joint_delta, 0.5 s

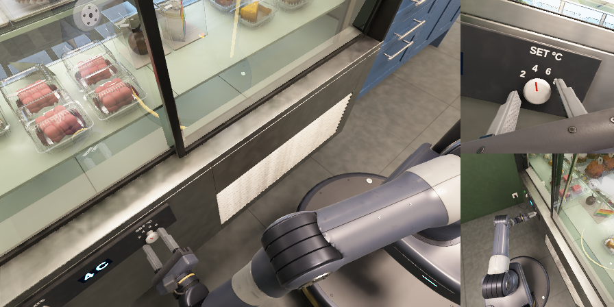R joints 19 95 47 75 -79 113, 580 -399 513, 0 -100 0, -86 0 52, 52. Torso joints 243. Camera 556 -81 1235, -35 -46 -82, -77 64 -3

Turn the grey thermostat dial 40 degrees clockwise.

R509504490492508496499
